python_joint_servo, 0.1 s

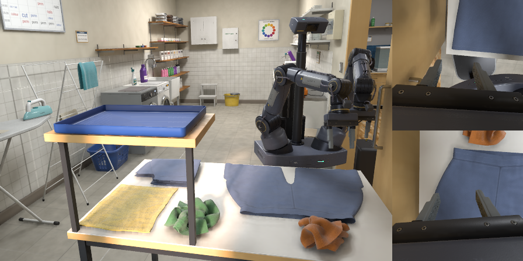R joints -30 42 -15 60 -20 68 30, 626 -84 1031, 34 -6 -94, -13 -99 1, 66. L joints -50 16 -30 103 -12 70 9, 388 123 994, 0 0 -100, -27 -96 0, 57. Torso joints 442. Base. Camera 1712 -688 1415, -96 5 -27, 6 100 -3
right.servo_j([-0.530, 0.739, -0.257, 1.047, -0.343, 1.186, 0.522])
right.gripper.move(0.066)
left.servo_j([-0.867, 0.278, -0.519, 1.801, -0.204, 1.229, 0.163])
left.gripper.move(0.057)
torso.move(0.442)
base.move(0.000, 0.000, 0.000)

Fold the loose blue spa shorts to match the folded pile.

right.servo_j([-0.496, 0.811, -0.276, 1.005, -0.361, 1.075, 0.543])
right.gripper.move(0.059)
left.servo_j([-0.842, 0.305, -0.516, 1.851, -0.199, 1.151, 0.147])
left.gripper.move(0.054)
